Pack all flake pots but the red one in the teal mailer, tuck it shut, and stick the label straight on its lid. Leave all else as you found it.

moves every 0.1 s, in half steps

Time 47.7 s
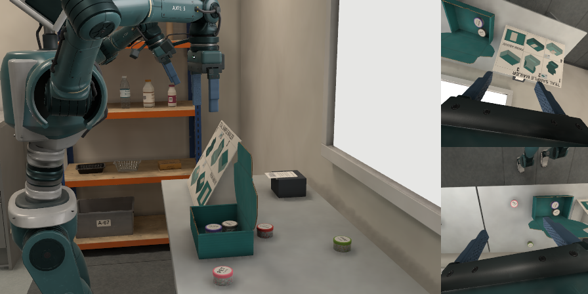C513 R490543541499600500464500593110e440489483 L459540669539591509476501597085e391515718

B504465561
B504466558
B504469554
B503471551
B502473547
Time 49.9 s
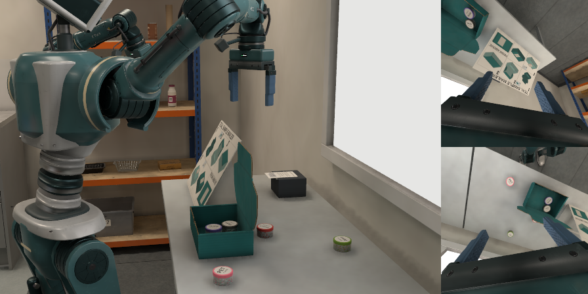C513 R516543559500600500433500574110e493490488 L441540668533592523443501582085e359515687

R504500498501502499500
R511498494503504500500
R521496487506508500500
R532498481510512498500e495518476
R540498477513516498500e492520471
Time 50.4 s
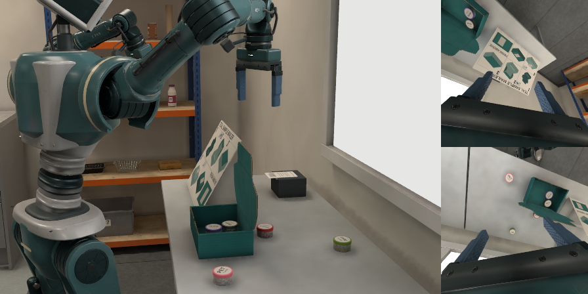C513 R520543557500600504437497578110e493492484 L441540668533592522443501582085e359515687

R547498470514520497500e493528469
R554502466516522498500e495538465
R558508461517524499500e496546463
R562516457518524501500e499552463
R565524457520524499500e502560466
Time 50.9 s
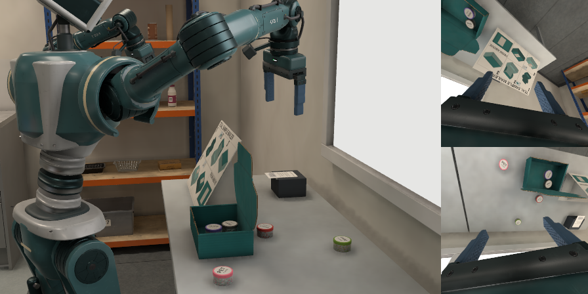C513 R536545546503598521456483588110e492503475 L441540668534591522443501582085e359515687

R565534460518524501500
R563544465519524504500
R561554473517522505500e515578487
R559562484516518507500e520578497
R555570500513516507500e527576509
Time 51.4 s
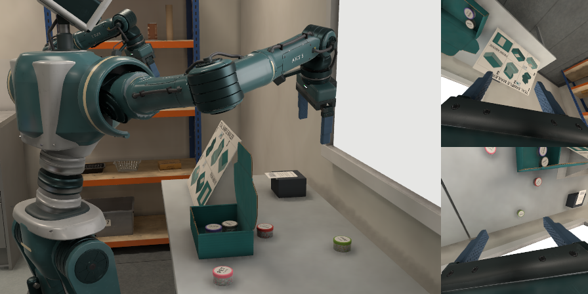C513 R553559539505593536474466591110e495522471 L441540668533592522443501582085e358515687

R551574515510512507500e533572520
R548574531506508505500e539570531
R544572544504504504500e540558543 Le500500500
R540566560501500501500e543544551
R538554571497498497500e544536561
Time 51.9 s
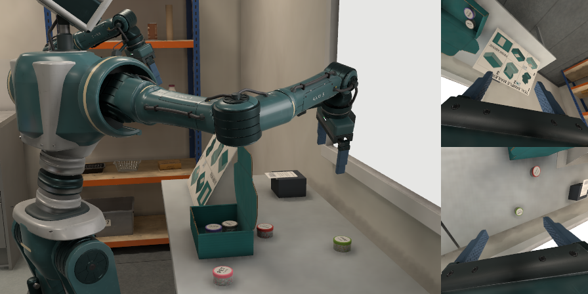C513 R565577551502592540480462590110e505539480 L441540668533591523443501582085e359515687

R534546575493496496500e545522567
R531534575490494493500e540510568
R532520577488492489500e536500570
R529510574487490488500e532494571
R529498568485490483500e529484568
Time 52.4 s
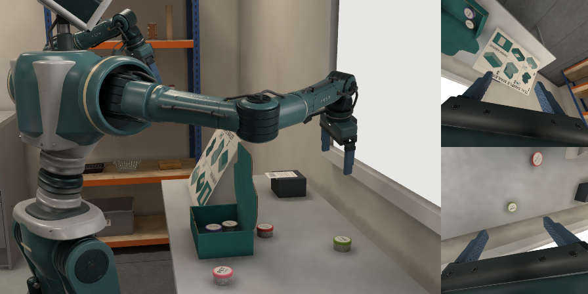C513 R572584569506595532471471592110e516542499 L441540668533591523443500582085e359515687

R530488561485492481500e525478564
R530480553485494481500e517470555
R528474546487494482500e514466552
R527470539488496481500e511472544
R522470532490496482500e507472539
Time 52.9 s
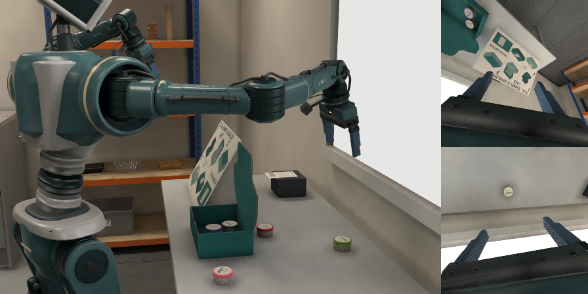C513 R581577584523595519462491592110e520534515 L441540668533591523443501582085e359515687

R519472523490498485500e504474531
R516474518493498488500e502478524
R513480512494498492500e502484521
R507488507496498493500e502488513
R503494503
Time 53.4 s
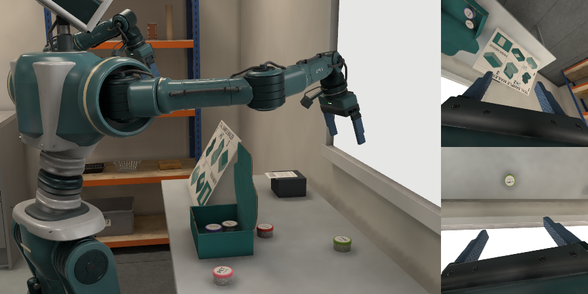C513 R584572588531594514460500591110e521529521 L441540668533592523443501582085e359515687

hold
hold
hold
hold
R500504500 L500504500
R500512500e500512500 L500510500e500508500
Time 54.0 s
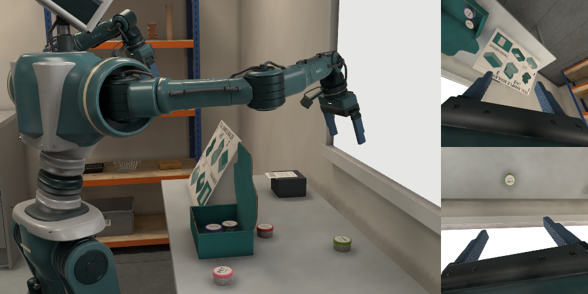C513 R584572587531594514460500591110e521529521 L441541668533591523443501582085e359515687

R500522500e500522500 L500520500e500518500
R500530500e500532500 L500530500e500530500
R500538500e500538500 L500540500e500538500
R500546500e500544500 L500548500e499544501
R500548500e500544500 L500548500e499544501
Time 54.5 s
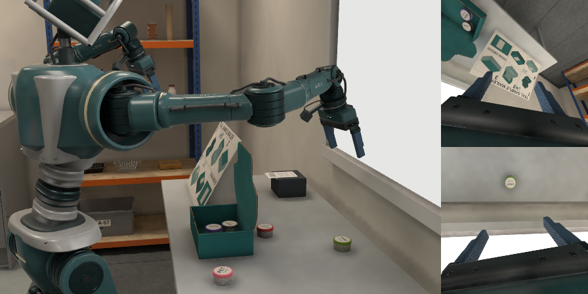C513 R584582587531594514460500591110e521538521 L441551668533592522443501582085e358524687

R500546500e500542500 L500544500e497542500
R500546500e500544500 L499544501e499544499
R500542500e500544500 L500542500e500544500
R499542501e500542500 L500542500e500544500
R500542500e500544500 L500544500e500544500
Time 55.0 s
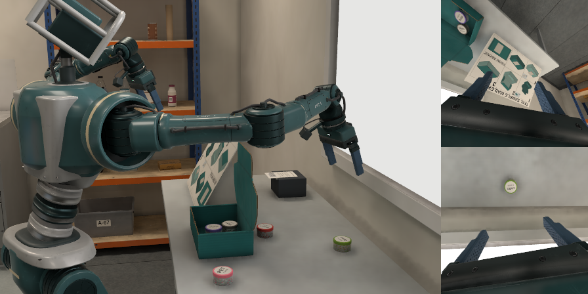C513 R584595587531594514460500591110e521549520 L441563668533591523443501582085e358535687

R500544500e500546500 L500544500e500544500
R500544500e500544500 L500544500e500544500
R500546500e500544500 L500546500e500544500
R500542500e500542500 L500542500e500542500
R500542500e500542500 L500542500e500542500
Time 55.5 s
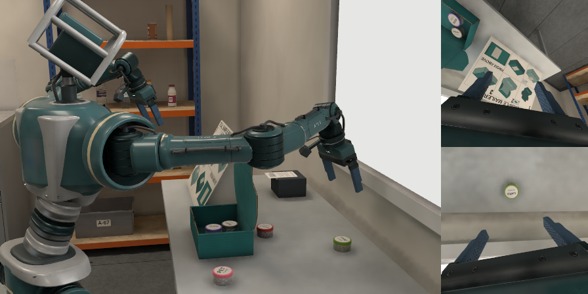C513 R584606587531594514460500591110e521561520 L441575668533592523443501582085e358547687

R500542500e500542500 L500542500e500544500
R500544500e500544500 L500544500e500544500
R500544500e500544500 L500542500e500544500
R500544500e500546500 L500544500e500544500
R500542500e500544500 L500542500e500544500
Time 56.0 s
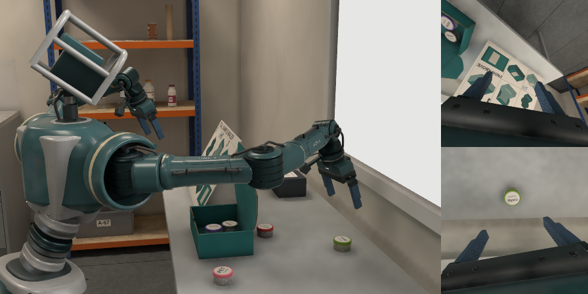C513 R584618587531594514460500591110e521573520 L441586668533591523443501582085e358559687

R500544500e500544500 L500544500e500544500
R500546500e500544500 L500544500e500546500
R500544500e500544500 L500544500e500544500
R500542500e500544500 L500544500e500544500
R500536500e500542503 L500538500e501540499
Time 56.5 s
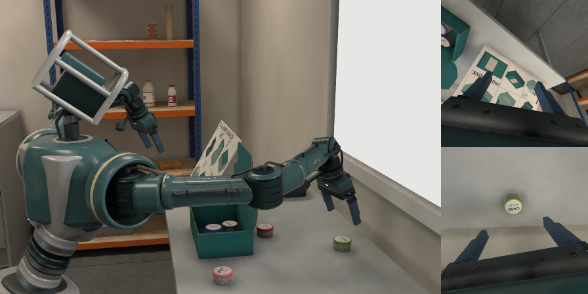C513 R584630587531594514460500591110e521585520 L441598668533591523443501582085e358571687

R500528500e500536503 L500528500e501536499
R500518500e500522503 L500518500e503524500
R500510500 L500508500
hold
hold
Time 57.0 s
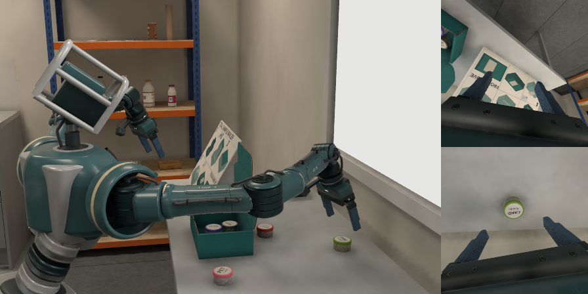C513 R584633587531594514460500591110e521590521 L441601668534591523443501582085e359576687

hold
L500502500
R500500500500500500475
R501508501
R501516501
R503532503
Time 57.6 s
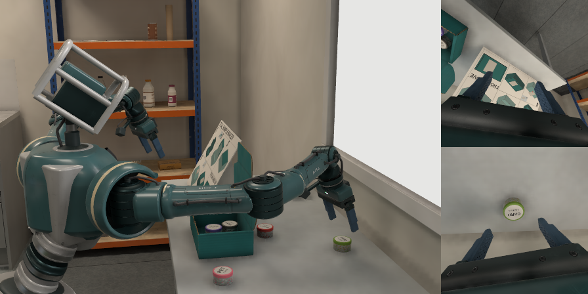C513 R584635588531594514460500591087e521591521 L441601668533592523443501582085e359576687

R504544504500502500500
R504552504
R504552504
R503546503
R501536501
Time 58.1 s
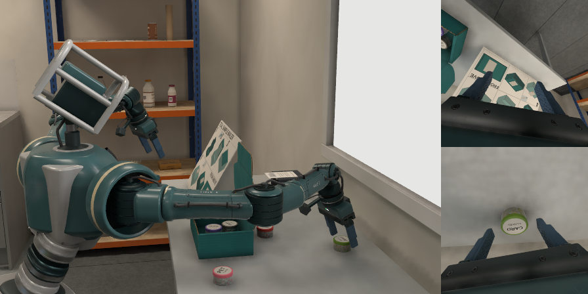C513 R585648589531594513460500592085e521596522 L441601668533592523443501582085e359576687

R501526501
R500518500
R499510501
hold
hold
R500500500500500500460
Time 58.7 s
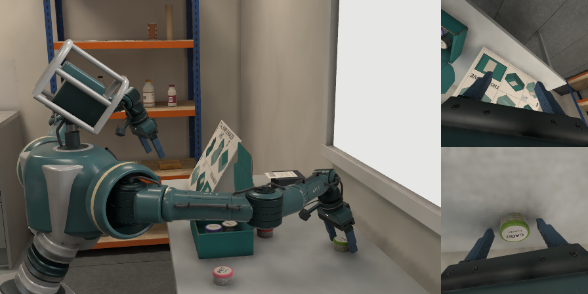C513 R585651589531594513460500592085e521598522 L441601668533592523443501582085e359576687

R500500500500500500460
R500500500500500500460
R500500500500500500467
hold
hold
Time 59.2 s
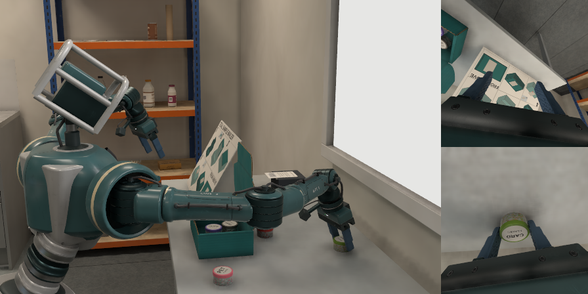C513 R585651589532594513460500592051e521598522 L441601668533592523443501582085e359576687

hold
hold
hold
R500500500500500500490
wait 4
R497486494
R491468489500498500500
R479442478500494500500
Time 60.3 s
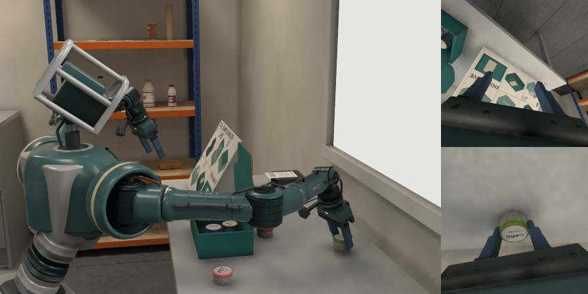C513 R584648588532594514460500592050e521596520 L441601668533592523443501582085e359576687

R468428467500492500500
R452428455501490501500e488474434
R437436447501490501500e481476421
R426448442500490500500
R420462439499492501500
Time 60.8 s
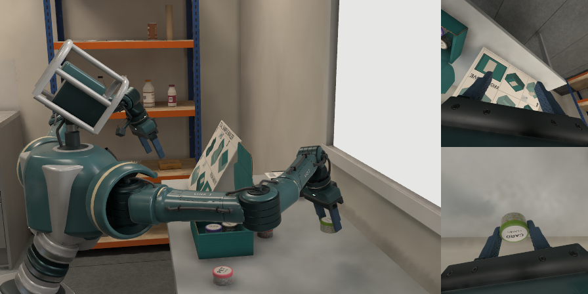C513 R571631576531594517452500588050e517591502 L441601668533592522443501582085e359576687

R419474440499492501500
R423480444499492501500
R441490458499494501500
R459494470499496501500
R480500486
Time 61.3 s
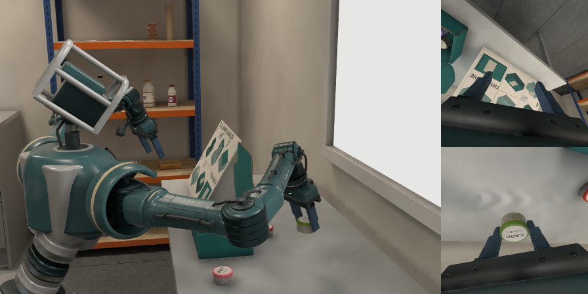C513 R554626564530594518447500585050e509592485 L441601668533592522443501582085e359576687

hold
hold
R500500500
B500500499
B498502493
B495506481
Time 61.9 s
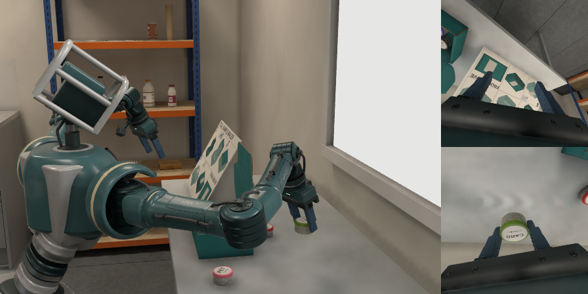C513 R552626562529594518447500585050e508592484 L442601667534592522444501583085e359576687

B492510467
B489514454
B487517443
B485520434
B483522428
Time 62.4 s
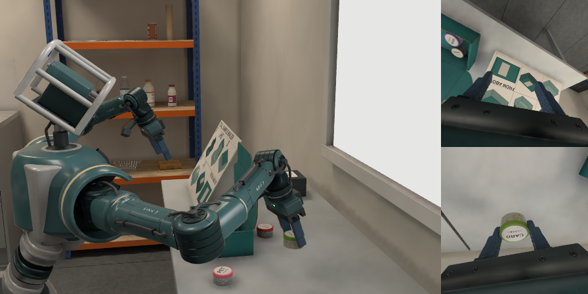C513 R540626536532594512463500593050e483592468 L450601660537592516459501591085e373576694

B483523425
B483523424
R500500500 B484522427
B484520431
B486518440
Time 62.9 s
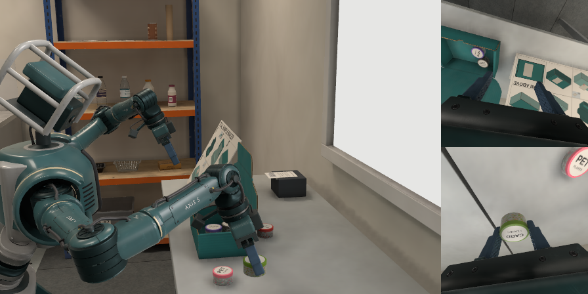C513 R513626501534594503490500600050e439592451 L460601645540592505486501599085e395576699

B488515450
B491512460
B494507473
B497503487
hold
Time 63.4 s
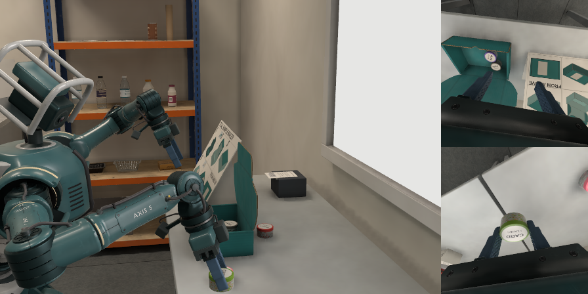C513 R498626487534594499503500600050e418592448 L464601637540592500498500600085e406576699

hold
hold
hold
R499498516
R498494537500498500500
